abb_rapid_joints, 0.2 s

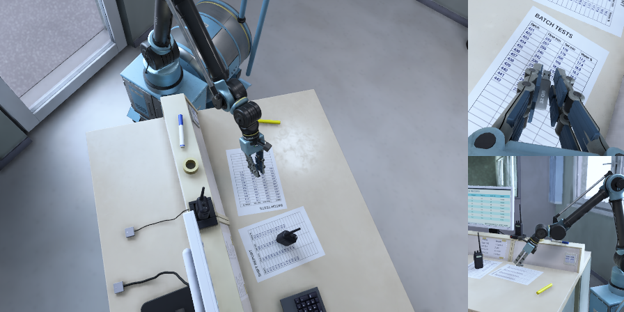R joints -73 14 130 -9 56 14, 489 661 804, 28 50 -82, 88 -48 0, 18. Camera 1008 709 1983, -40 -12 -91, -53 84 12
MoveAbsJ [-73.2,14.2,130.4,-9.1,55.6,14.5], vmax, fine, tool0;
g_MoveTo 18.0;

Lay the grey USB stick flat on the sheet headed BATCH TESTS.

MoveAbsJ [-73.7,18.3,134.0,-10.2,56.0,16.7], vmax, fine, tool0;
g_MoveTo 12.3;
